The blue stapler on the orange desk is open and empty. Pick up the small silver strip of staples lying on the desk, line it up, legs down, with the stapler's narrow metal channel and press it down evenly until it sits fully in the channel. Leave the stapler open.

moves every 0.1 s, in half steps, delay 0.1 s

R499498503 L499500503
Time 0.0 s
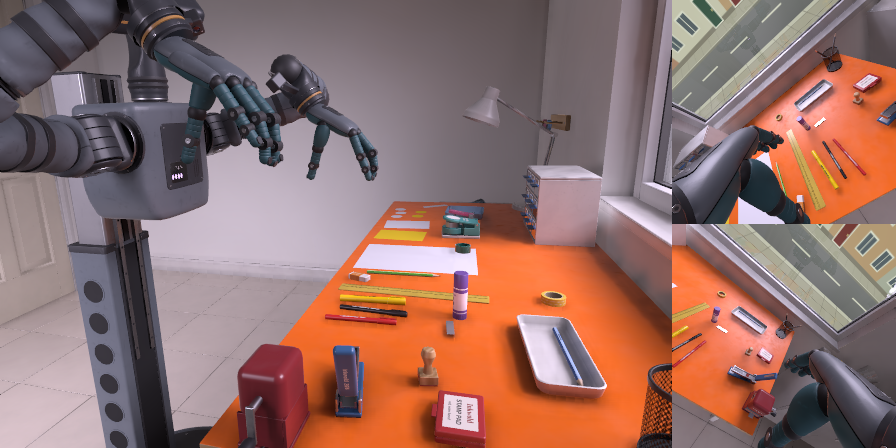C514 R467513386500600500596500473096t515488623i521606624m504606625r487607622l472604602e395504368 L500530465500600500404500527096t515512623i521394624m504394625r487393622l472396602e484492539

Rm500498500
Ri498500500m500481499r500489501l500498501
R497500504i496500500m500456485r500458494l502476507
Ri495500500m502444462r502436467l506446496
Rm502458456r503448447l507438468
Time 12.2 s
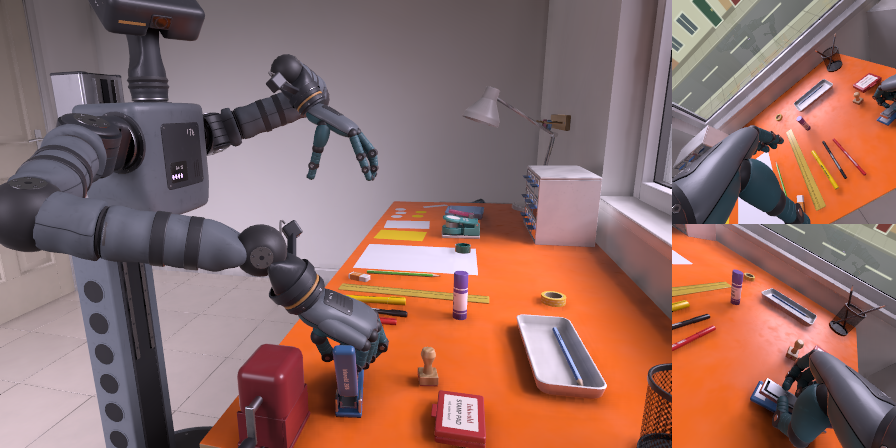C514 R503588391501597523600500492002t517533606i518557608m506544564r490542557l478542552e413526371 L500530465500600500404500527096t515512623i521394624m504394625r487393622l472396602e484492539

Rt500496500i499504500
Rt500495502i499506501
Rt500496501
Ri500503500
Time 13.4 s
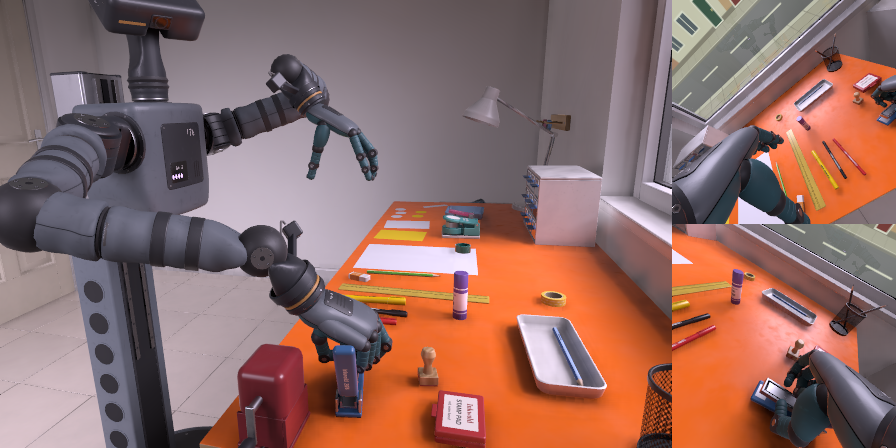C514 R503588391501597523600501492009t518529607i518564607m506543572r490541562l478540556e413527371 L500530465500600500404500527096t515512623i521394624m504394625r487393622l472396602e484492539

R484498500497504474500r500500502
R476500502497504470500m500501501r500500502
R478502505497504474500m500500501r500500502l500499501
R488504507499502485500
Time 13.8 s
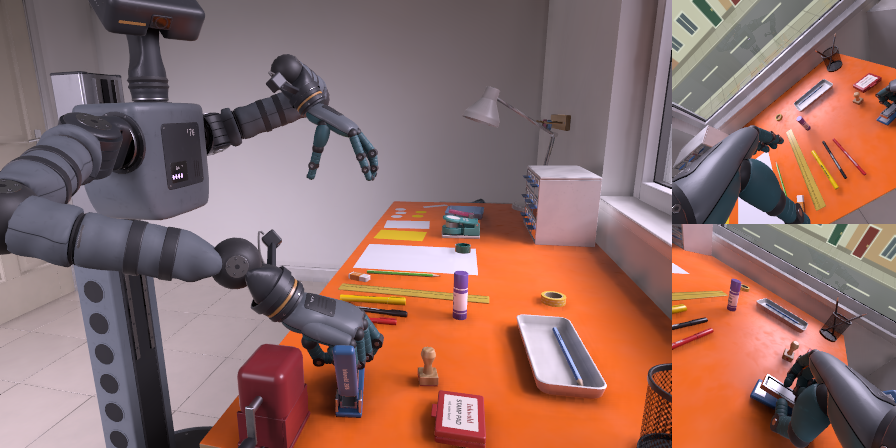C514 R500588391519596521598483489009t518530607i518564607m506544573r490541564l478540558e405527370 L500530465500600500404500527096t515512623i521394624m504394625r487393622l472396602e484492539

R494506506499500494500r500500501
R497506504l501500501
R499506503
hold
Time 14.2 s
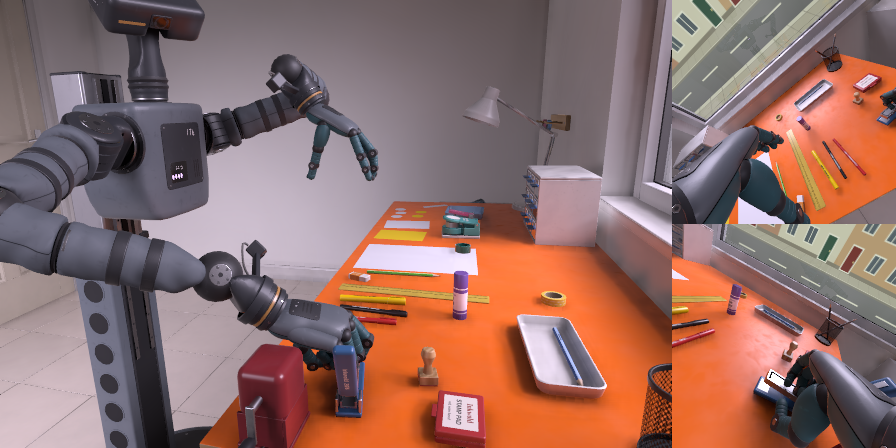C514 R499589391526595520596476488009t518530607i518564607m506543574r490541565l478539559e402528370 L500530465500600500404500527096t515512623i521394624m504394625r487393622l472396602e484492539

R497502504i500501501
hold
hold
R497498504t500499500
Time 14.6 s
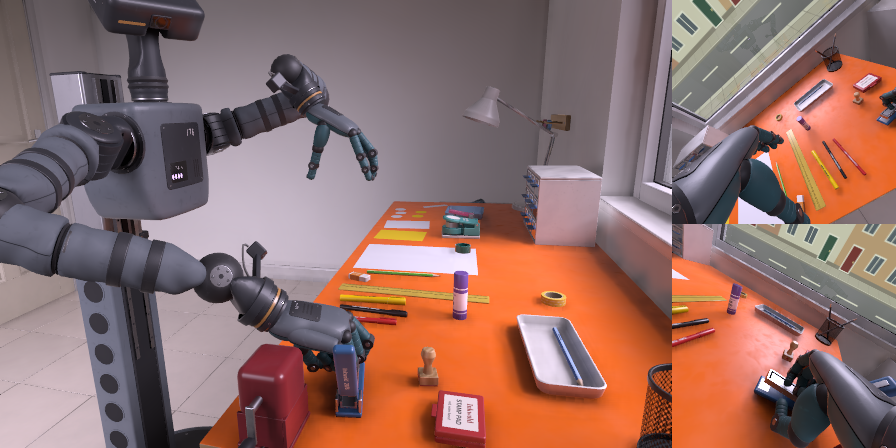C514 R499590391526595520596476488009t518530607i518564607m506543574r490541566l479539560e402528370 L500530465500600500404500527096t515512623i521394624m504394625r487393622l472396602e484492539

R497490504t499494500i498508501
R496478502t499489501i498515501
R493462504t498490501i498513500
R489450508t498491501i499507499
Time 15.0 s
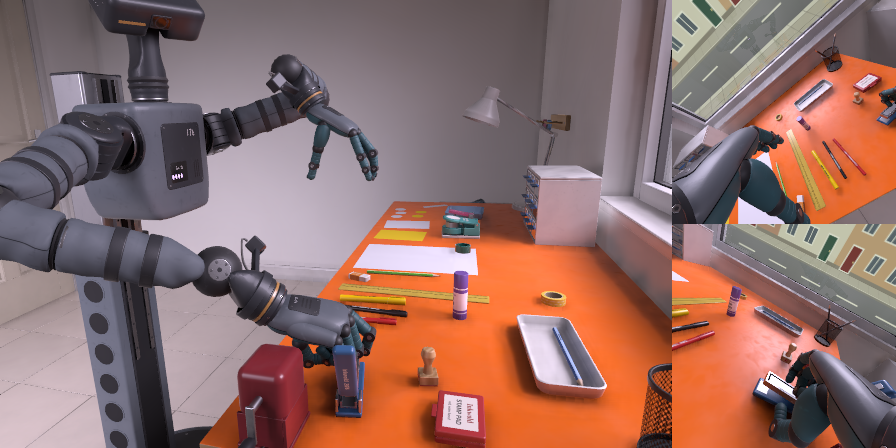C514 R499587392526595520596476488022t517522607i516575608m506543574r490541566l479539560e401527369 L500530465500600500404500527096t515512623i521394624m504394625r487393622l472396602e484492539

R482440512t499496499i500501499
R477434517t500498499
R476432520
R478436519
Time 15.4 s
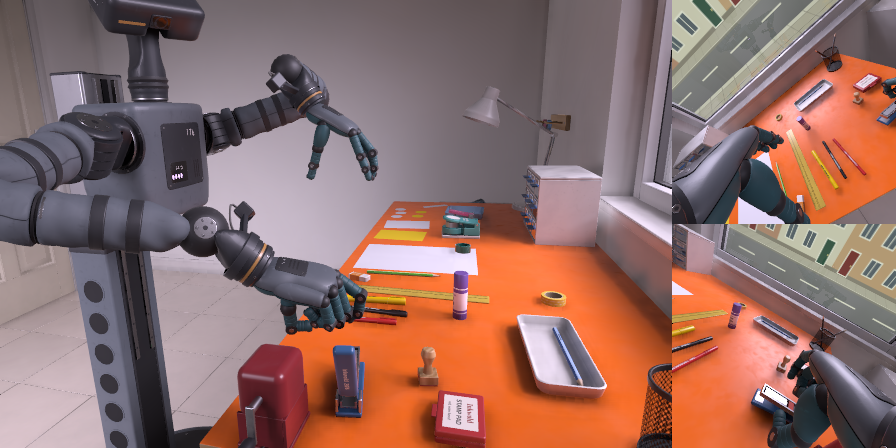C514 R495573394526595519596476488029t516517607i516578607m506543574r490541566l479539560e396522368 L500530465500600500404500527096t515512623i521394624m504394625r487393622l472396602e484492539

R485446515
R490458510
R496474505
hold
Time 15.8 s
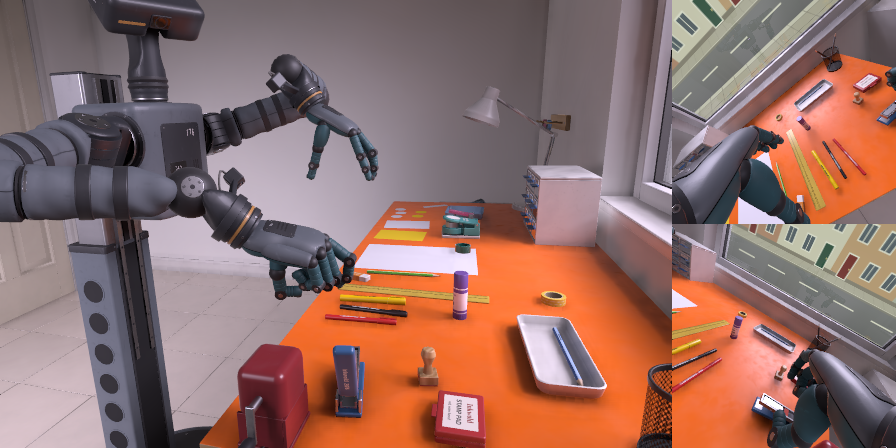C514 R492563396526595519596476488029t516517607i516578607m506543574r490541566l479539560e392518368 L500530465500600500404500527096t515512623i521394624m504394625r487393622l472396602e484492539

hold
hold
hold
hold
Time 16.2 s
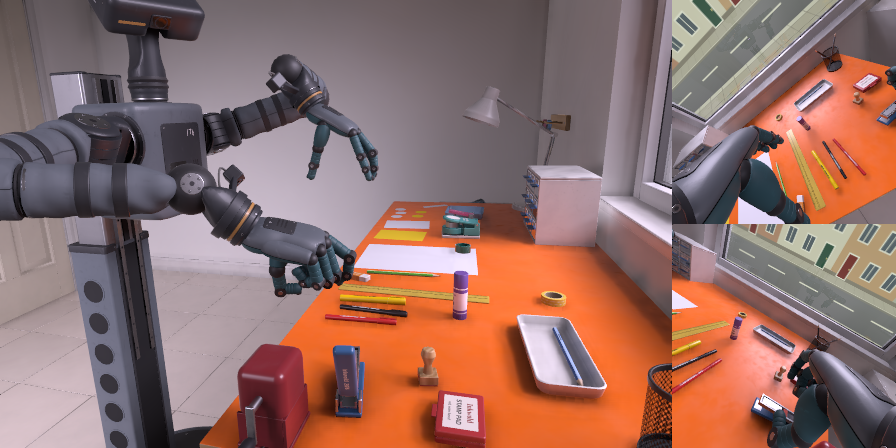C514 R492562396526595520596476488029t516517607i516578607m506543574r490541566l479539560e392517368 L500530465500600500404500527096t515512623i521394624m504394625r487393622l472396602e484492539

hold
hold
hold
hold
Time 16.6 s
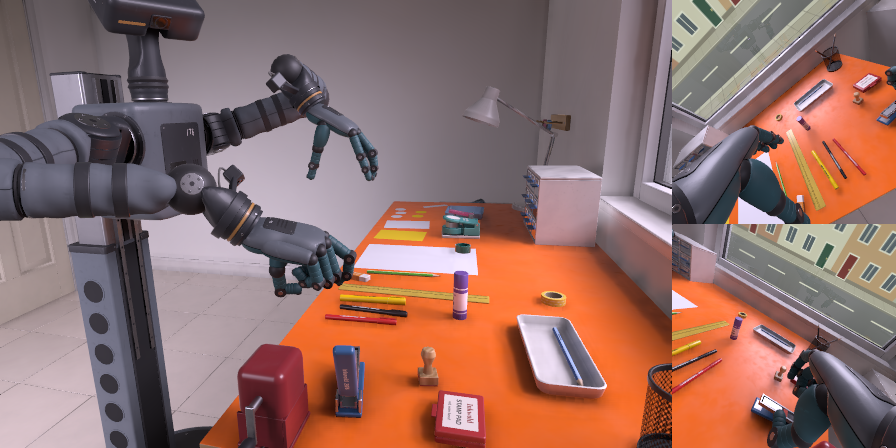C514 R492562396526595520596476488029t516517607i516578607m506543574r490541566l479539560e392517368 L500530465500600500404500527096t515512623i521394624m504394625r487393622l472396602e484492539

done
